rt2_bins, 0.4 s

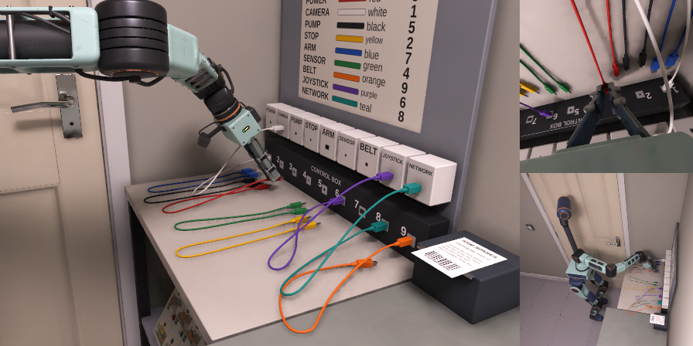R 724 152 55, 57 0 -82, -1 100 -1, 11. Base. Camera 249 -744 405, 42 84 -33, 90 -44 1

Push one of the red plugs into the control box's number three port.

0 150 137 130 128 128 132 255 128 128 128
